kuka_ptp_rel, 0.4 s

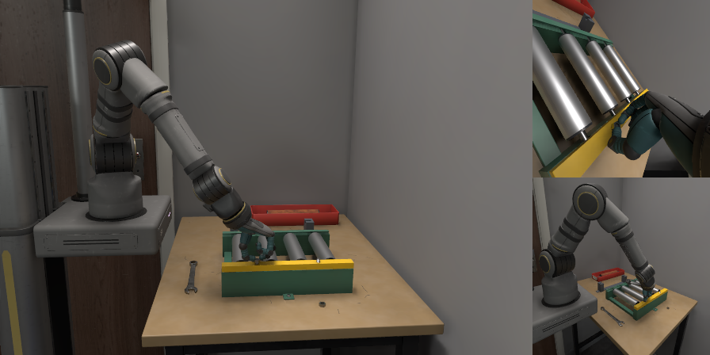R joints 73 33 33 121 52 19 -111, 412 -191 79, 1 0 -100, 96 27 1, 3, tips 15 26 91, 15 47 92, 5 37 56. Torso joints 579. Base. Camera 343 -1092 465, 9 97 -21, 100 -9 1

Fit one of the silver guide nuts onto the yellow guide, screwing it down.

PTP_REL {A1 19.11, A2 14.75, A3 28.27, A4 8.21, A5 0.83, A6 -41.62, A7 17.53}
GRIP(0.0)
SET_thumb({thumb_x 0.8, thumb_y 3.0, thumb_z -2.9})
SET_index({index_x 1.5, index_y -3.6, index_z -3.6})
SET_middle({middle_x 0.0, middle_y 1.0, middle_z -0.9})
